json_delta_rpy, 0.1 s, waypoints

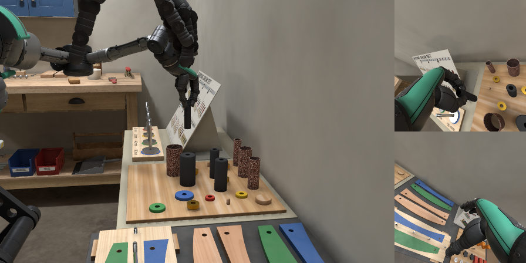R 417 -384 414, 0 0 -100, 100 0 0, 96, tips 15 -12 123, 21 106 124, 4 106 125, -13 107 122, -28 104 102. L 548 327 214, 1 1 -100, -69 -72 -2, 11, tips 15 -33 124, 23 -58 125, 6 -61 125, -10 -43 56, -22 -41 51. Base. Camera 439 -808 445, 12 95 -27, 99 -12 1

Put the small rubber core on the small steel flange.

{"right": {"position": {"x": -0.3, "y": 0.0, "z": 0.3}, "thumb": {"thumb_x": -0.1, "thumb_y": 0.0, "thumb_z": 0.0}}, "left": {"position": {"x": -36.5, "y": 124.1, "z": 3.7}, "rotation": {"roll": -0.1, "pitch": 0.3, "yaw": 5.5}, "grip": 0.00, "thumb": {"thumb_x": 0.6, "thumb_y": -14.2, "thumb_z": -4.4}, "index": {"index_x": -1.5, "index_y": 7.3, "index_z": -2.7}, "middle": {"middle_x": -0.3, "middle_y": 6.7, "middle_z": -2.9}, "ring": {"ring_x": -0.1, "ring_y": -0.3, "ring_z": -0.2}, "little": {"little_x": 1.1, "little_y": 1.7, "little_z": 1.5}}, "base": {"forward": -0.3, "left": -0.5, "turn_left": 0.0}}
